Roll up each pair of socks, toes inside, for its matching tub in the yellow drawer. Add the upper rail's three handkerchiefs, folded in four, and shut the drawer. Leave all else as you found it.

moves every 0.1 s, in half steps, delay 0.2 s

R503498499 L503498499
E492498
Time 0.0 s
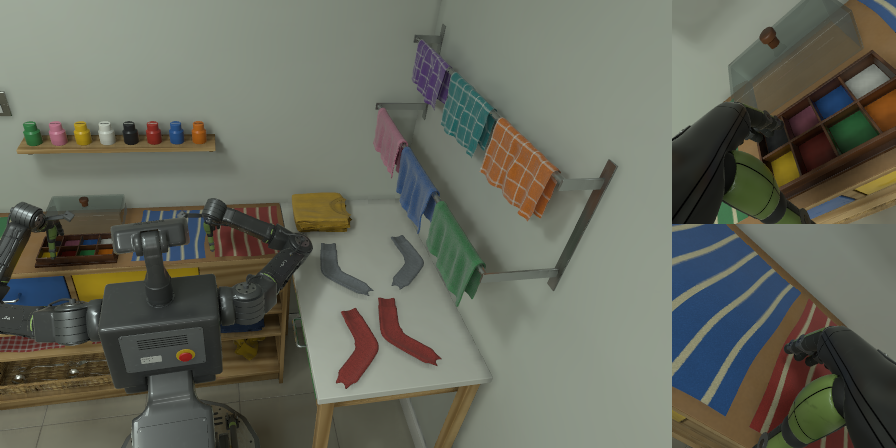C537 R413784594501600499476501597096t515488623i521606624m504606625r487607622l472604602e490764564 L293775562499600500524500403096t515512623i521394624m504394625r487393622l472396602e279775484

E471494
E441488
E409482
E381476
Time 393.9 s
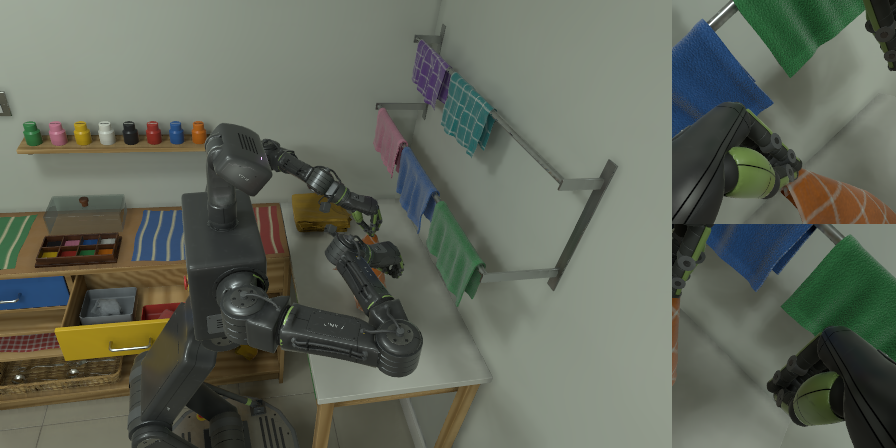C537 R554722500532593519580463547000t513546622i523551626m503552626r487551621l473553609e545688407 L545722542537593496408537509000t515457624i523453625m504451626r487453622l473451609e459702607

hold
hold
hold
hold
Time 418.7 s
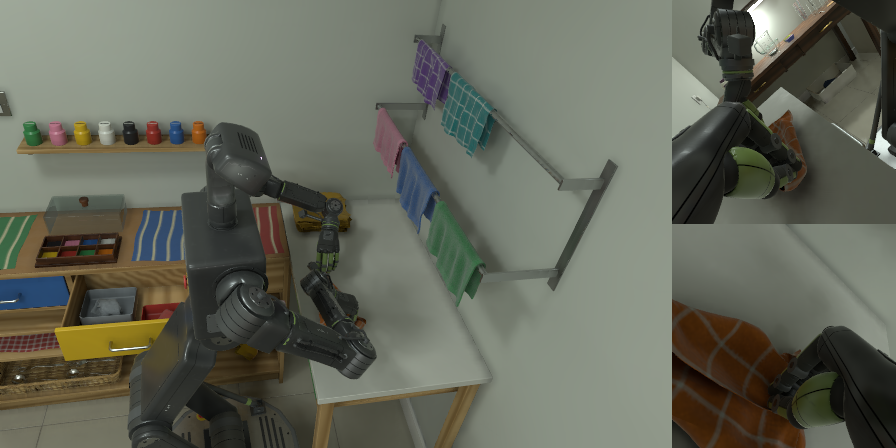C537 R531796520504600501597496526000t514537625i521546624m504547625r487547622l472549609e531740440 L511784563497592460507540591000t514456624i523453625m504449627r487453622l473451609e449726603

hold
hold
R499498498
R499492496
R498486493
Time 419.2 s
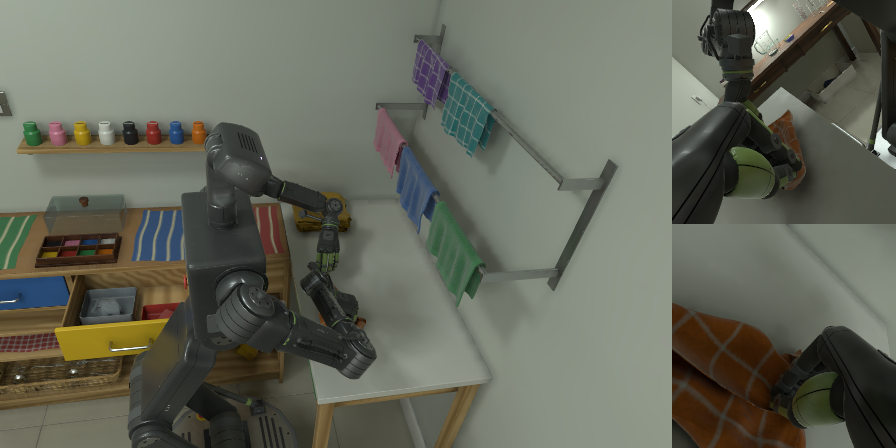C537 R531796520504600501597496526000t513537625i518547624m504547625r487547622l472549609e531740440 L511784563497592460507540591000t514456624i523453625m504449627r487453622l473451609e449726603

R497476491501500498500
R497468491
R497466491501500498500
R495468488501498496500
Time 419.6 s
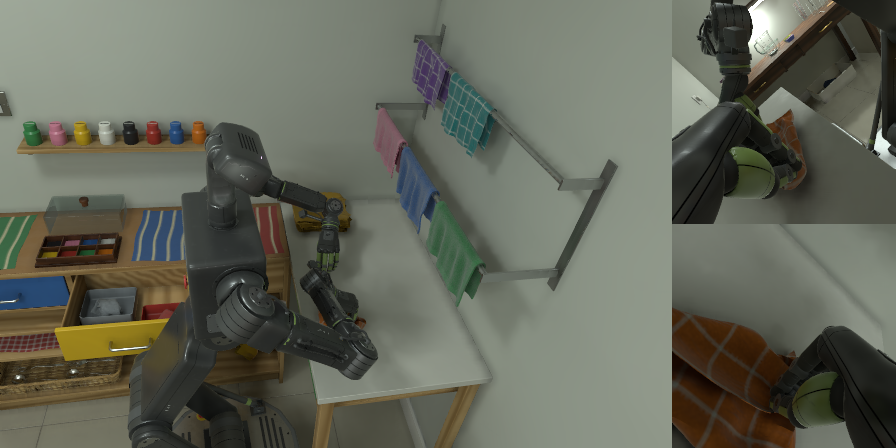C537 R531793518504600501596496526000t513537625i518546624m504547625r487547622l472549609e532739439 L511784563497592460507540591000t514456624i523453625m504449627r487453622l473451609e449726603

R494468486
R494470484501498496500
R494472484502496494500
R494476486502496494500e511486493
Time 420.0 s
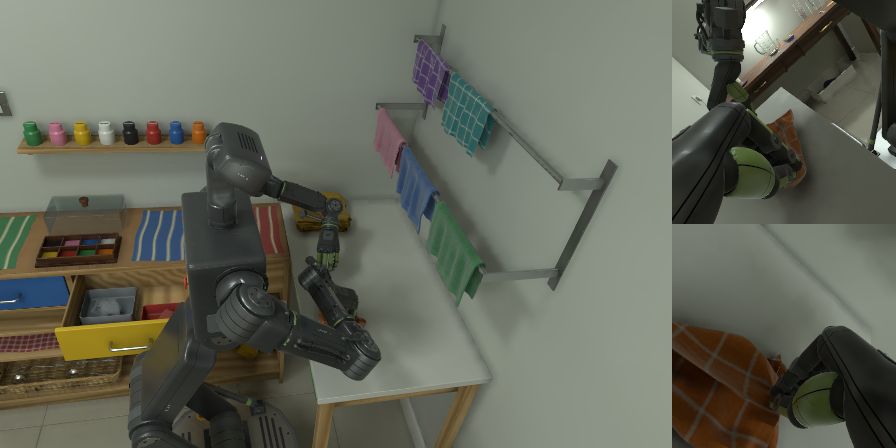C537 R530786516506600501596494527000t513537625i518546624m504547625r487547622l472549609e533737438 L511784563497591460507540591000t514456624i523453625m504449627r487453622l473451609e449726603

R496480486501498496500
R497486489501498498500
hold
R499496498
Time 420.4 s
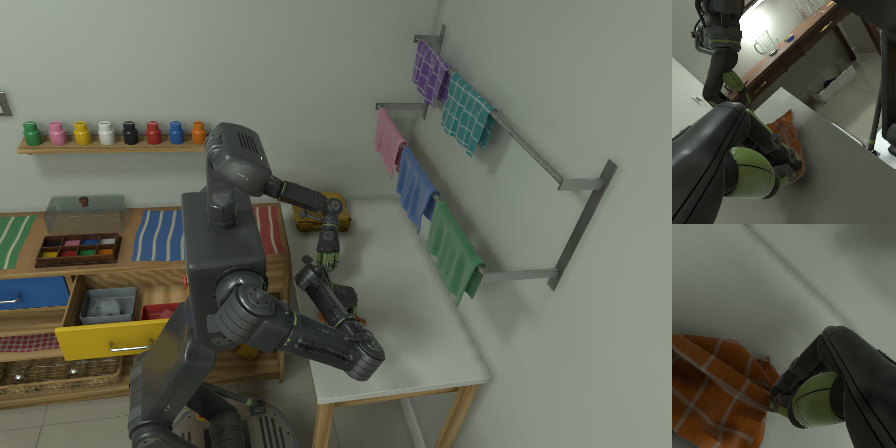C537 R530782513510599503595490529000t513537625i518546624m504547625r487547622l472549609e535735436 L511784563497591460507540591000t514456624i523453625m504449627r487453622l473451609e449725603

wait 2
R499488498501500498500 L502484499500492500500
R499476498501498496500 L509470498500486500500
R497462495501498496500 L513456500500478500500
R498454493502496494500 L517446499500474500500
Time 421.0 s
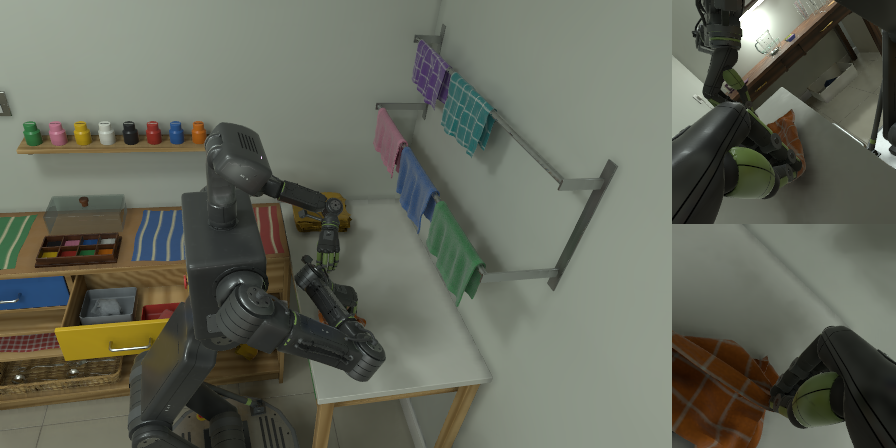C537 R530780513510599503595489530000t513537625i518546624m504547625r487547622l472549609e535734435 L512783563498591460505540591000t514456624i523453625m504449627r487453622l473451609e448725603

R498450491502496494500 L520440497500474500500e479468515
R499448489502498494500e514474502 L523438494500478500500e485468514
R501446490502498494500e516472501 L523438494500484500500
R501444490502498494500t504525490e512476501 L521440492498490499500
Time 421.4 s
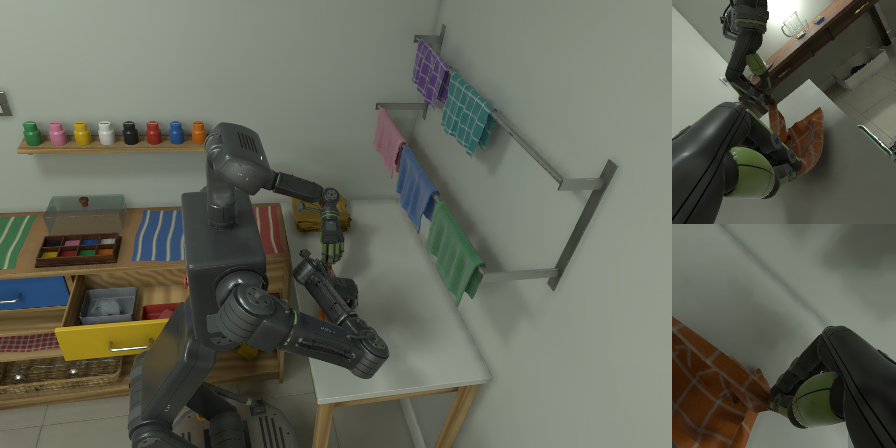C537 R530771513514599504594485532000t513537625i518546624m504547625r487547622l472549609e537731435 L516772564505592460489540591000t514456624i523453625m504449627r487453622l473451609e443719606

R504444487501500496500e511478499 L520440489499494498500
R506444485502500494500e513474498 L518440489499498498500
R511444483502500494500e512474493 L519440485
R516442482502500494500e514470489 L520440483498500499500
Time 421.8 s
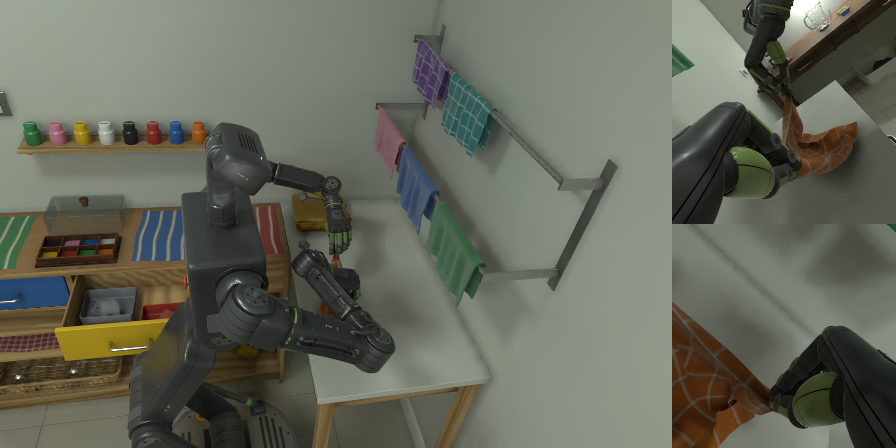C537 R530759511518598506593481533000t513537625i518546624m504547625r487547622l472549609e540726436 L521759562509591460481541589000t514456624i523453625m504449627r487453622l473451609e442715607

R519442478502500494500e513468485 L518442480498500499500
R521444477502500494500e519452478 L518444476496500499500
R522446475502500494500e522432475 L520446475
R523448473502500494500e522420469 L521448473498500499500
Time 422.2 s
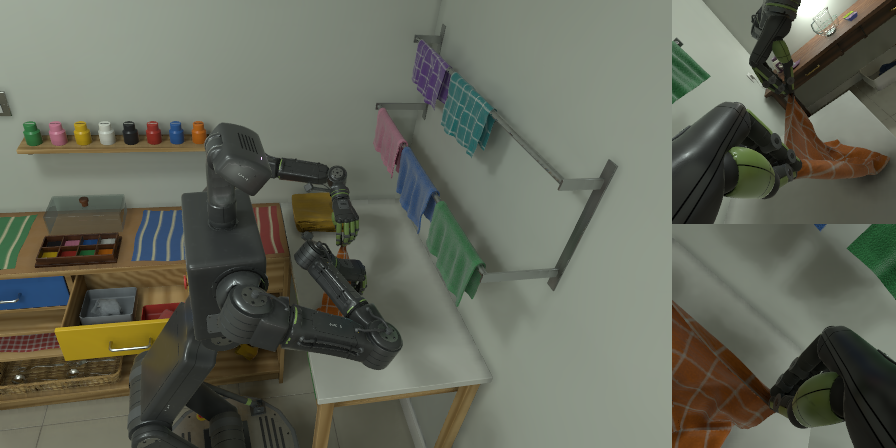C537 R534747507522597507592477532000t513537625i518546624m504547625r487547622l472549609e543719433 L525747559509591459481542589000t514456624i523453625m504449627r487453622l473451609e446713607

R524452468502500494500e516418459 L522452467498500499500
R526456462502500494500e508422452 L524456461498500499500
R526462455504500495500e500432444 L526460455496500499500
R525466451504500495500e497454434 L526466454
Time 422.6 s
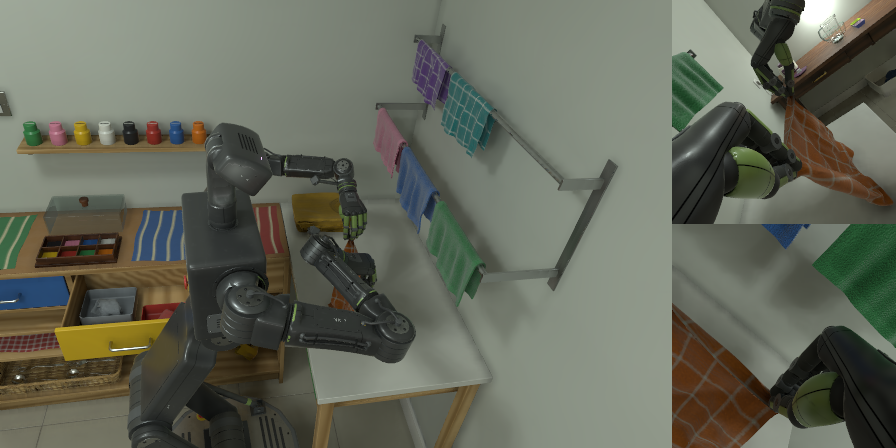C537 R540736502526596509591473532000t513537625i518546624m504547625r487547622l472549609e547703426 L530736553509590457481544588000t514456624i523453625m504449627r487453622l473451609e451712607

R524472449501500496500 L526472449498500499500
R522476446501500496500 L524474447496500499500
R522480448501500496500 L521480450
R520486454501500496500 L517486455
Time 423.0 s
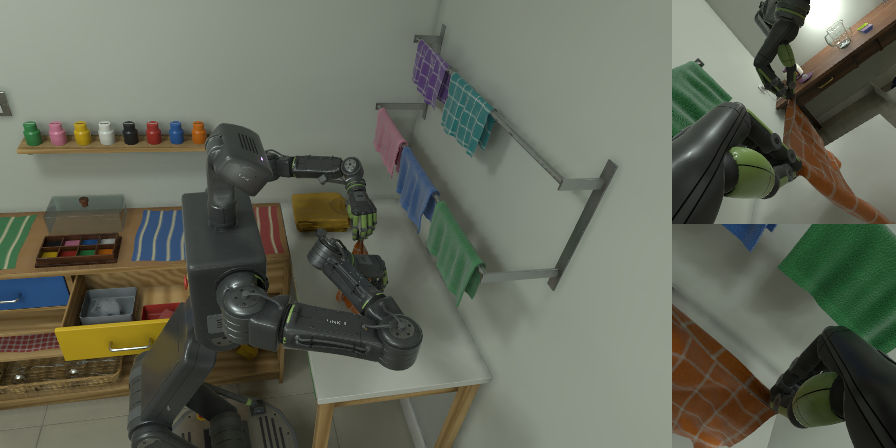C537 R546729492529595510590469532000t513537625i518546624m504547625r487547622l472549609e547693412 L536729544509589456482545587000t514456624i523453625m504449627r487453622l473451609e460712605

R513490464501500496500 L515490463498500499500
R508494473 L510494474
R504496487 L504496487
hold
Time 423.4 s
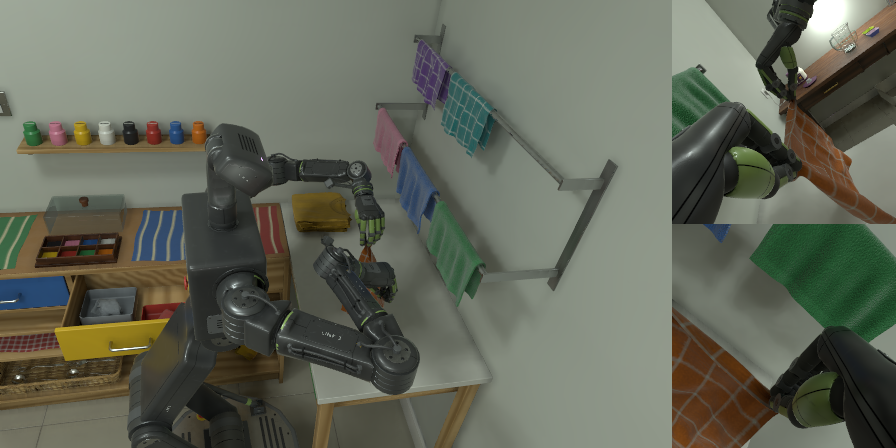C537 R550726482532594511589466531000t513538625i518546624m504547625r487547622l472549609e543692399 L540726534509588454482547587000t514456624i523453625m504449627r487453622l473451609e467713602

hold
hold
hold
hold
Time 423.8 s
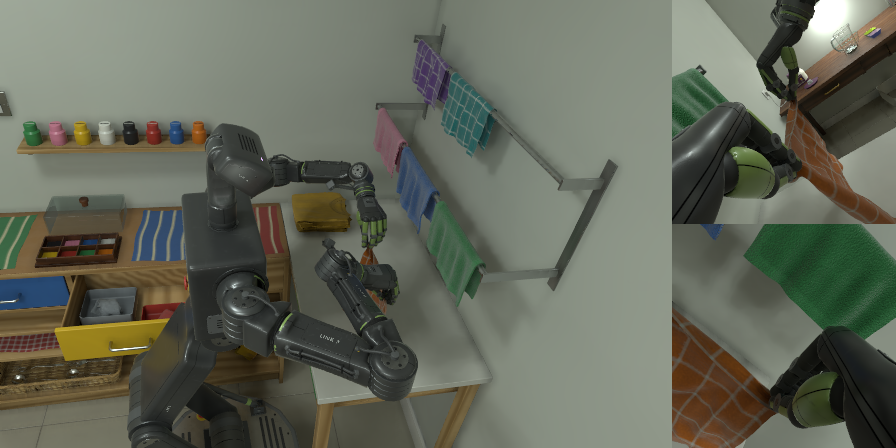C537 R551726481532594511589466531000t513538625i518546624m504547625r487547622l472549609e542692396 L541726532510588454482547586000t514456624i523453625m504449627r487453622l473451609e468713601

hold
hold
hold
hold
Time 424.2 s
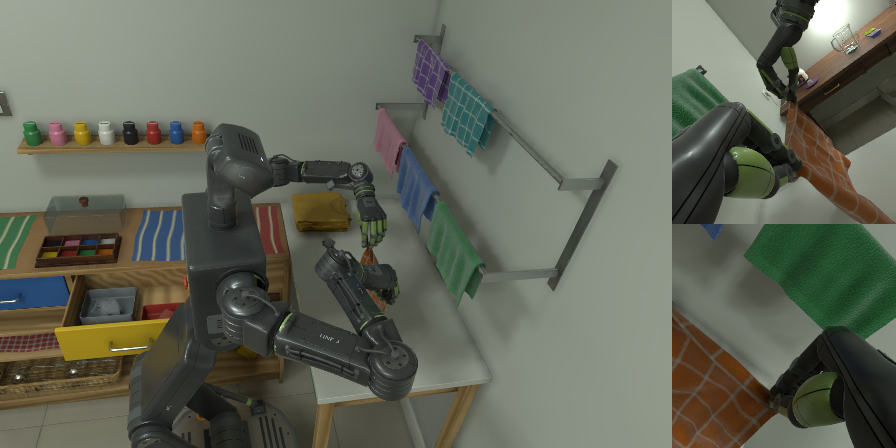C537 R551726481532594511589466531000t513538625i518546624m504547625r487547622l472549609e542692396 L541726532510588454482547586000t514456624i523453625m504449627r487453622l473451609e468713602

hold
hold
hold
hold
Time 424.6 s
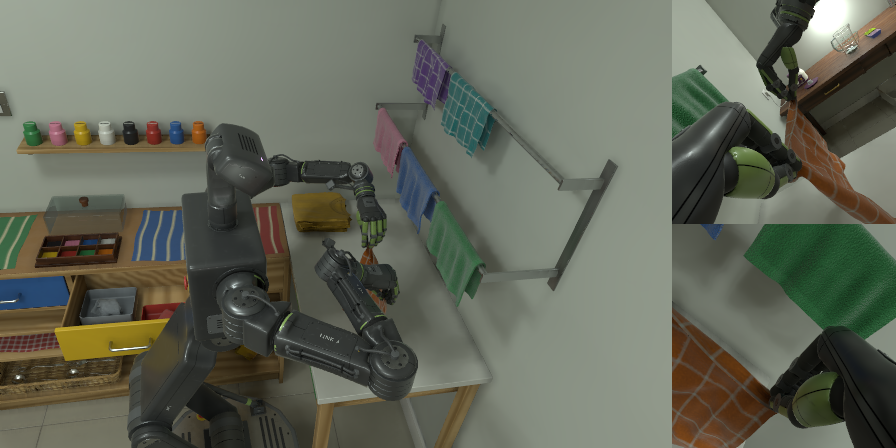C537 R551726481532594511589466531000t513538625i518546624m504547625r487547622l472549609e542692396 L541726532510588454482547586000t514456624i523453625m504449627r487453622l473451609e468713602

hold
hold
hold
hold
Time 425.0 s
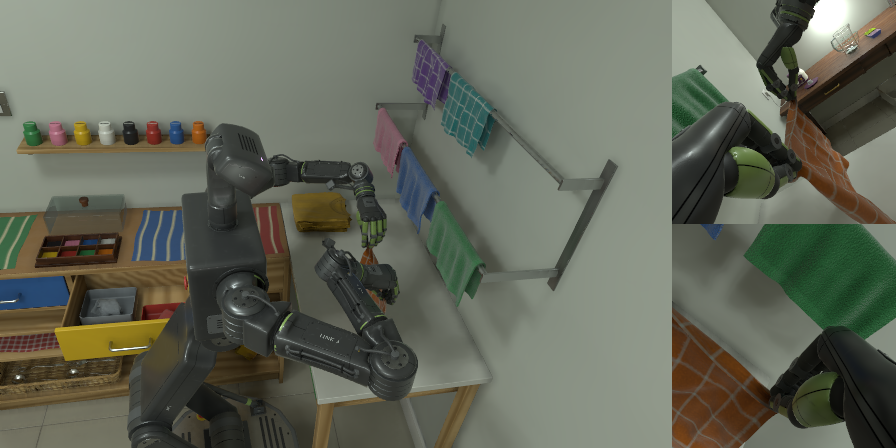C537 R551726481532594511589466531000t513538625i518546624m504547625r487547622l472549609e542692396 L541726532510588454482547586000t514456624i523453625m504449627r487453622l473451609e468713602

hold
hold
hold
hold
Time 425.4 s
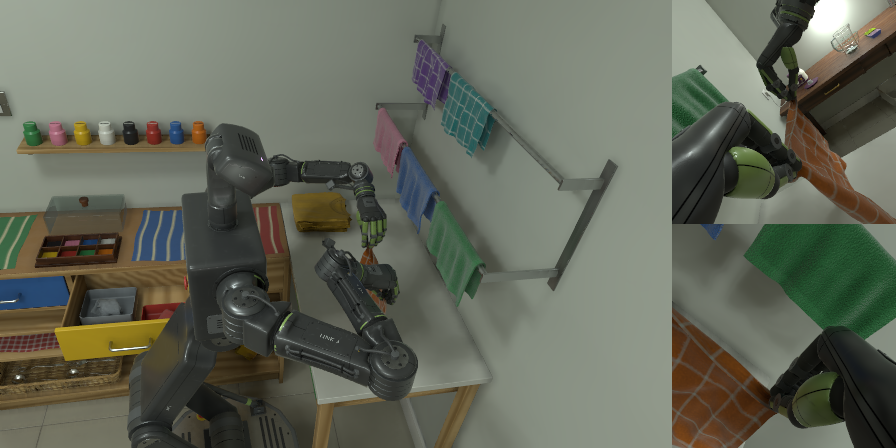C537 R551726481532594511589466531000t513538625i518546624m504547625r487547622l472549609e542692396 L541726532510588454482547586000t514456624i523453625m504449627r487453622l473451609e468713602

hold
B497499500
B488495498
B474489496
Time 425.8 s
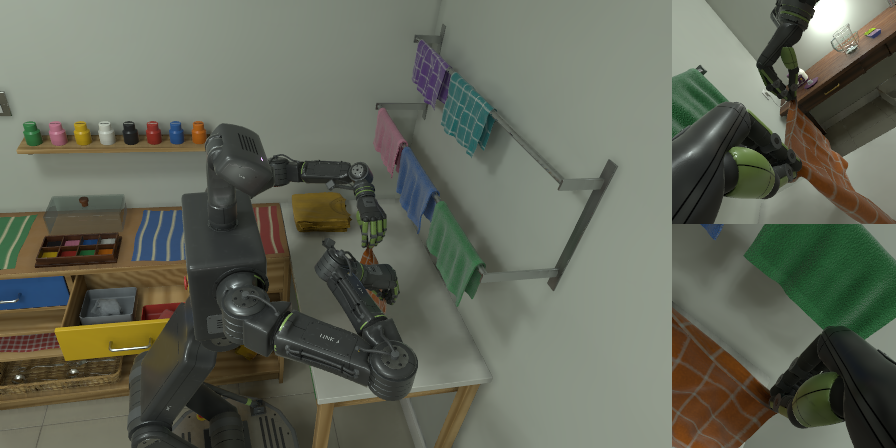C537 R551726481532594511589466531000t513538625i518546624m504547625r487547622l472549609e542692396 L541726532510588454482547586000t514456624i523453625m504449627r487453622l473451609e468713602

B461483495
B452479494
B448478493
B449479493
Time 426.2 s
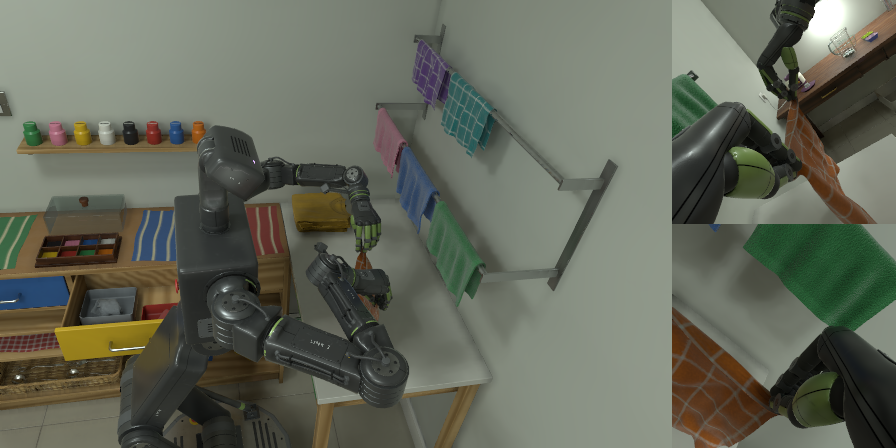C537 R544726474532594511589466531000t513538625i518546624m504547625r487547622l472549609e533692388 L534726526509588453483547586000t514456624i523453625m504449627r487453622l473451609e460713595

R505502505500500500500 B456481494
R509502506 B466485495
B479491497
hold
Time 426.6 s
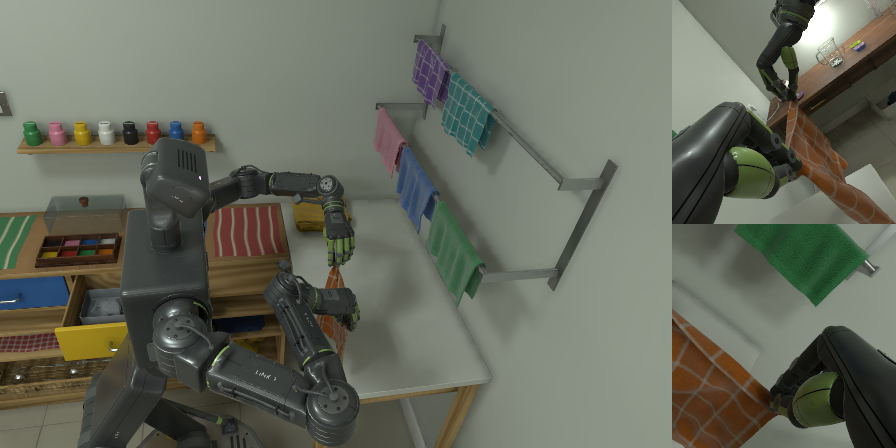C537 R523725455533594511589465528000t513538625i518546624m504547625r487547622l472549609e513692372 L515725507509588454485547587000t514456624i523453625m504449627r487453622l473451609e445714579

hold
hold
hold
hold
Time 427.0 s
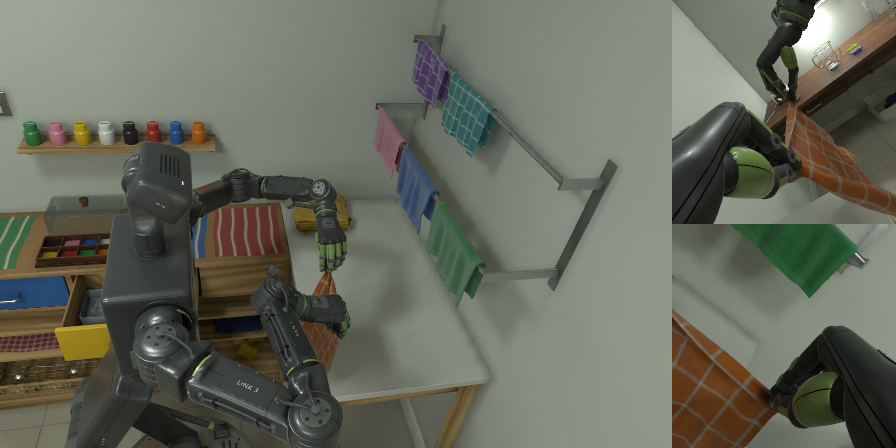C537 R519726451533594511590465528000t513538625i518546624m504547625r487547622l472549609e508692367 L511726503508588454485547587000t514456624i523453625m504449627r487453622l473451609e441714575

hold
hold
hold
hold
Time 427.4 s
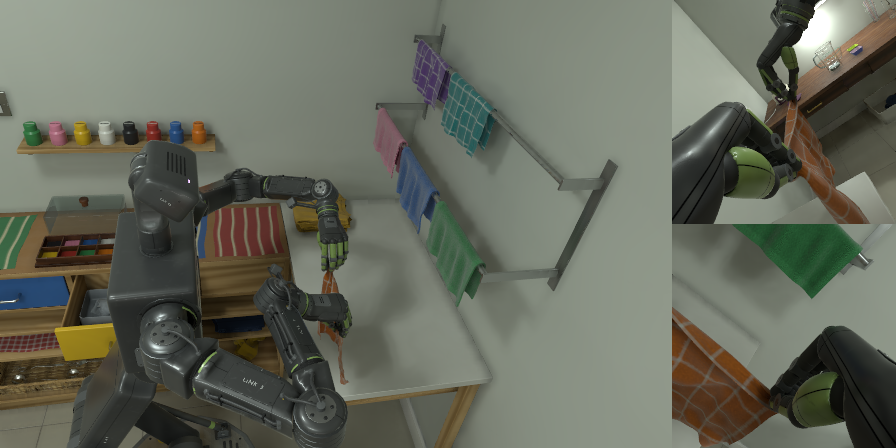C537 R520726452533594510590465528000t513538625i518546624m504547625r487547622l472549609e508692368 L512726504508588454485547587000t514456624i523453625m504449627r487453622l473451609e441713576

hold
hold
R498498499 L498498499500500494500
R504498501 L500498500502498486500
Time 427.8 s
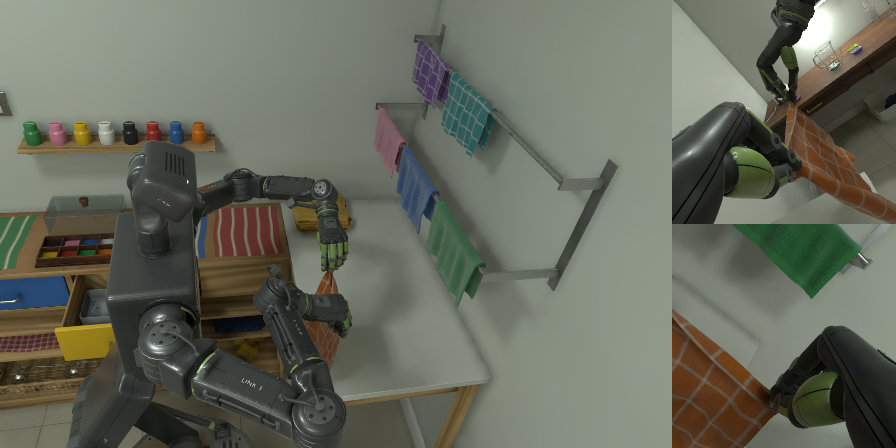C537 R520726452533594510590466528000t513538625i518546624m504547625r487547622l472549609e508692367 L512726504508588454485547587000t514456624i523453625m504449627r487453622l473451609e441714575

R510500503500498500500 L503502503502498478500
R514502504 L505504503501498473500
R515504504500498500500 L507504504499498471500
R515502504 L507502504500498469500
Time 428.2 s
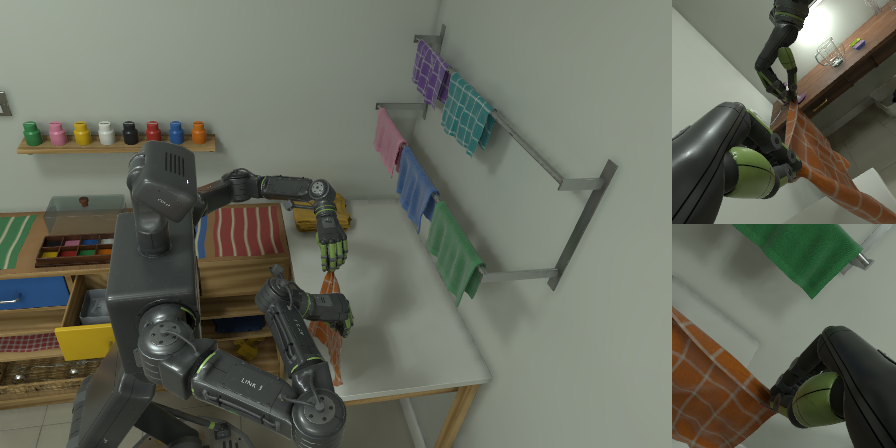C537 R521726452533594510589466529000t513538625i518546624m504547625r487547622l472549609e508693367 L513726504517587454489548587000t514456624i523453625m504449627r487453622l473451609e439714576

R514502504500498500500 L507504504502500469500
R515502504 L508504502502500469500
R516502502 L508504502502500469500
R514502502501498498500 L508504502502500469500
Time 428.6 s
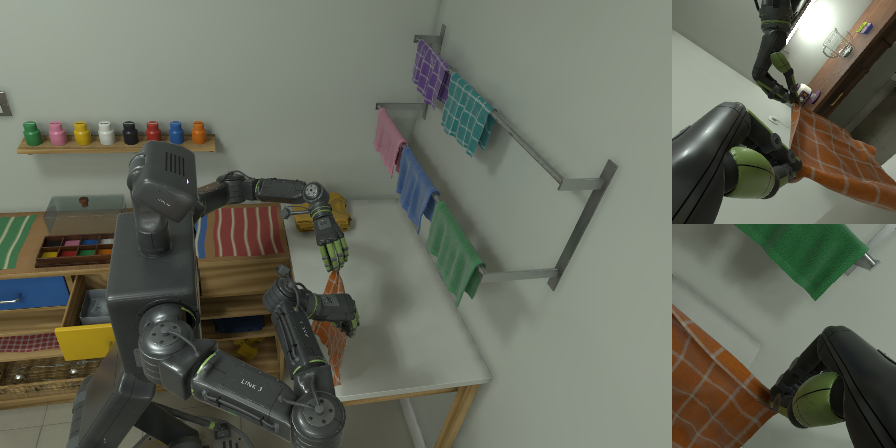C537 R525727454532594511589466530000t513538625i518546624m504547625r487547622l472549609e507693367 L516727505536581454499549587000t514456624i523453625m504449627r487453622l473451609e435718577

R514502504 L510506503504500470500e490512499
R514502502 L510506503503502472500e492512498
R516502502 L510504503503502472500
R516502502 L510504503504502470500
